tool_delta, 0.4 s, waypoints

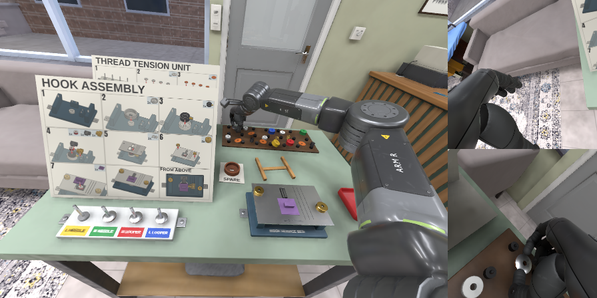R 79 404 621, 0 100 0, -28 0 96, 12, tips 17 28 106, 17 66 107, 6 44 70, -10 40 62, -21 40 57. L -489 104 36, 0 100 0, 48 0 -88, 96, tips 15 12 123, 21 -106 124, 4 -106 125, -13 -107 122, -28 -104 102. Base. Head -29 32. Camera 416, 5 64 76, 100 -8 0

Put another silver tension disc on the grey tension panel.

R481372403500500500497t500501499i500497499m500501497r500500497l500501498 L500501499500500500500 B500500500 E500500
